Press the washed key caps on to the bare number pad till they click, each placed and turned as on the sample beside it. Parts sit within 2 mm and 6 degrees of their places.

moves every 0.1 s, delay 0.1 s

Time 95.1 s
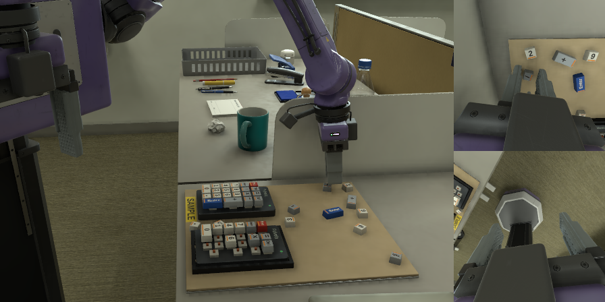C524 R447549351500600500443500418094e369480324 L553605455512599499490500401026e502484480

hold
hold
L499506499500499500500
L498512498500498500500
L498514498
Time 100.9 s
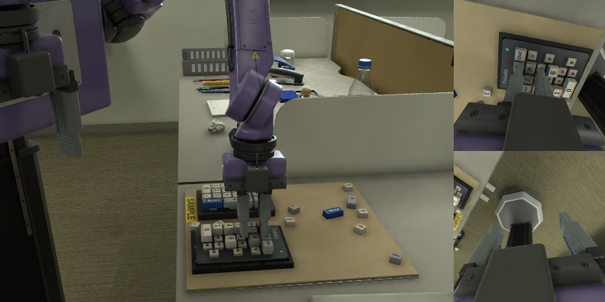C524 R447549351500600500443500418094e369480324 L509603403501599488400500491022e498484462

L499497504513500501500
L499497504512500501500
hold
hold
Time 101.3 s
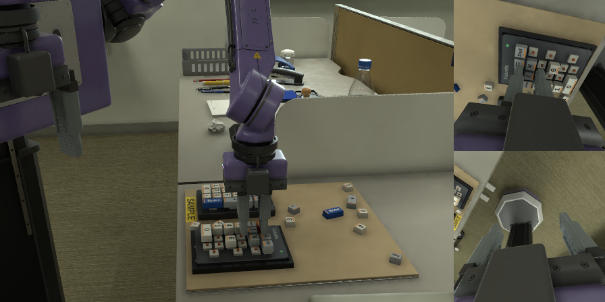C524 R447549351500600500443500418094e369480324 L509603404500600499400500491022e498485459

hold
hold
L500500500500500500485
hold
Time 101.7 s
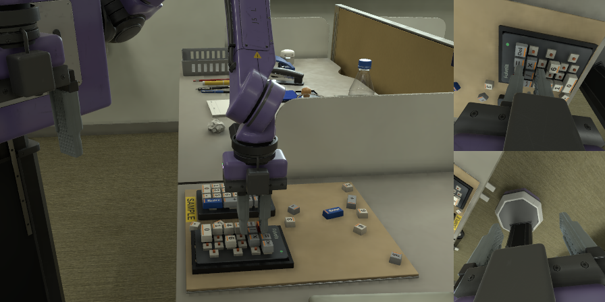C524 R447549352500600500443500418094e369480324 L509602404500600500400500491007e498485459

hold
hold
L500502500
L500504500
L500506500
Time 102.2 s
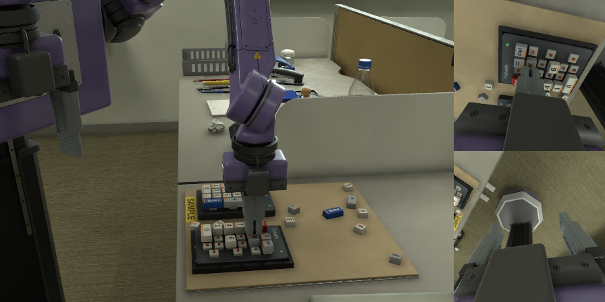C524 R447549351500600500443500418094e369480324 L509603404500600500400500491003e498485459

L500506500
L500508500
L500510500
L500511500
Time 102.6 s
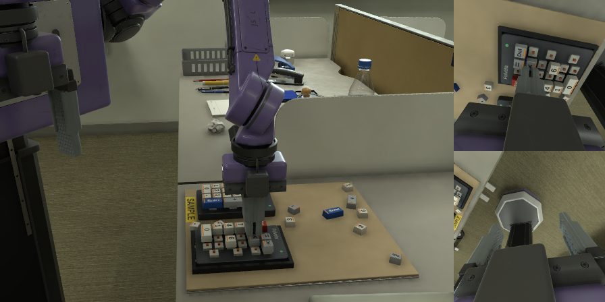C524 R447549352500600500443500418094e369480324 L509604404501600500400501491003e498485458

L500510500500500501500
hold
hold
hold
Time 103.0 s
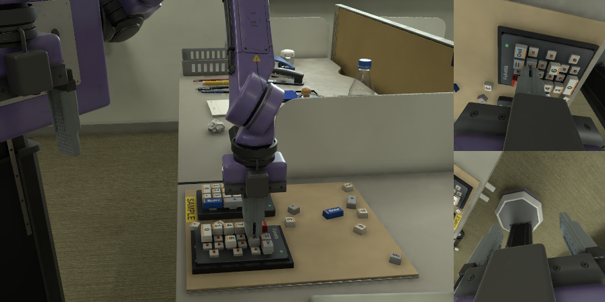C524 R447549352500600500443500418094e369480324 L509604404500600500400500491003e498486458

L500501500
L502493500501501501500
L510490499502510501500
L522489497503522500521
L536493494503538499500e519523513
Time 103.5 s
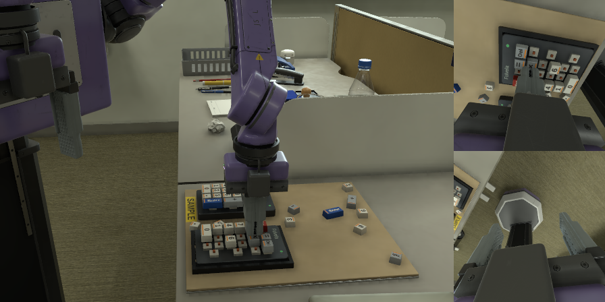C524 R447549351500600500443500418094e369480324 L511602404500600501400500497003e499486460

L549498493503550499500
L558502492503558499500
L563504492503562498500
L563506491502563498500
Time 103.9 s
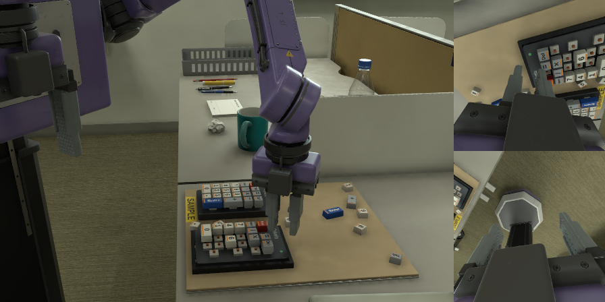C524 R447549351500600500443500418094e369480324 L526601401502600504414499551024e507498464

L563506491502564497500
L563507491501564497500
L563507491501564496500e509544497
L560507491500561496500
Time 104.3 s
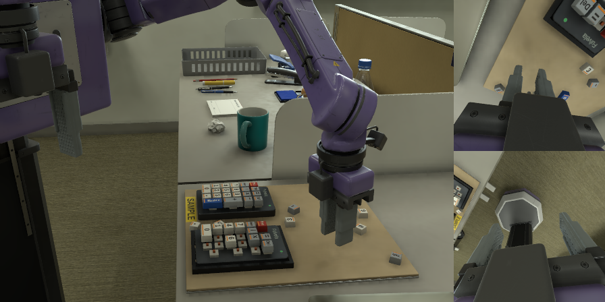C524 R447549351500600500443500418094e369480324 L547603398507600503470499595024e511512463

L556506492499557496500
L546505493498547496500
L534504494498536497500
L520502496499521498500
